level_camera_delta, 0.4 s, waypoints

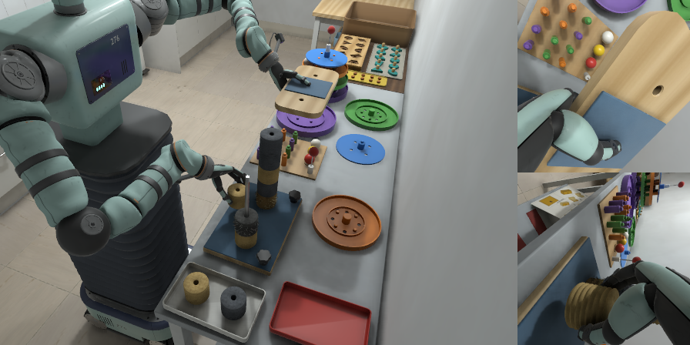R -32 706 695, 53 76 -36, 56 0 83, 48, tips 13 9 104, 18 70 106, 4 70 105. L 157 492 913, 88 0 -47, 0 -100 0, 15, tips 12 -25 104, 18 -53 105, 4 -53 105. Base. Camera 787, 3 67 74, 100 -4 0

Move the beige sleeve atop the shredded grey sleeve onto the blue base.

R499507500500500500485t502518498i500489499m500495499 L500499500500500500485t501487496i499510497m500506497 B500500500
